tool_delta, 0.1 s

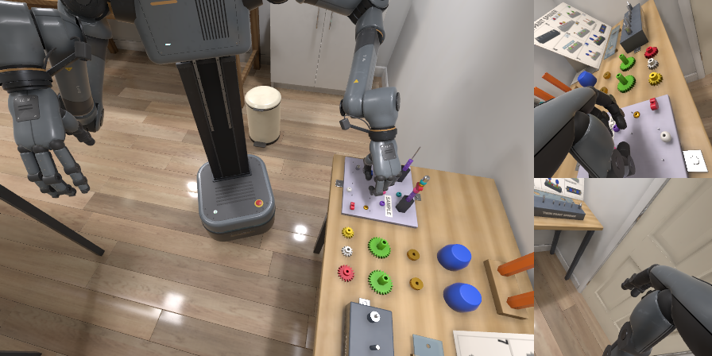R -356 361 299, 0 100 0, 21 0 -98, 96, tips 17 -13 122, 29 106 123, 6 107 125, -18 107 121. L 278 587 393, 1 100 0, -22 0 98, 8, tips 17 -29 107, 25 -64 109, 6 -44 75, -13 -40 67. Base. Camera 639, -2 81 58, 100 2 0

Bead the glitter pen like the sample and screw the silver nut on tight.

R500500500 L491497498501494494501t500500500i500500500m500500500r500500500
